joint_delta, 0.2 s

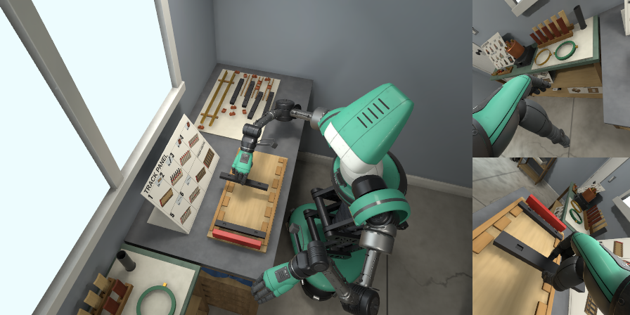R joints 75 50 -47 113 85 -70 -14, 530 -86 899, 11 9 -99, 40 91 13, 11, tips 15 29 124, 16 63 125, 7 45 62, -10 42 56, -22 42 51. L joints 65 56 -2 111 55 -113 25, 515 386 1026, 1 -1 -100, -99 -17 -1, 96, tips 15 12 123, 21 -106 124, 4 -106 125, -13 -107 122, -28 -104 102. Torso joints 135. Base. Camera 662 646 2046, -8 -60 -80, -99 14 0

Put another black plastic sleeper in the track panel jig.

R530393454470412513566489t501514496i501488497m500500500r500500501l501500500 L501500501500501499500500
